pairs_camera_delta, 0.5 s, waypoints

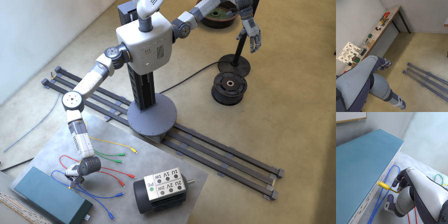R -473 358 1211, -11 74 67, -91 -34 22, 12, tips 18 28 106, 17 66 108, 6 44 72, -10 42 63, -22 40 56. L 421 -368 1288, 1 53 85, -55 -71 44, 96, tips 15 12 123, 21 -106 124, 4 -106 125, -13 -107 122, -28 -104 102. Base. Camera 1289, -1 -53 -85

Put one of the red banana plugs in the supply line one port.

R: position x=+100 y=-6 z=+17 rotation rx=-0.3 ry=-18.2 rz=-29.2 grip=-1 thumb thumb_x=+0 thumb_y=+0 thumb_z=+0 index index_x=+0 index_y=-1 index_z=+0 middle middle_x=+0 middle_y=+0 middle_z=+2 ring ring_x=+0 ring_y=-1 ring_z=+2 little little_x=+1 little_y=+0 little_z=+3 | L: position x=+0 y=+0 z=+0 | base forward=+0 left=+0 turn_left=+0.0
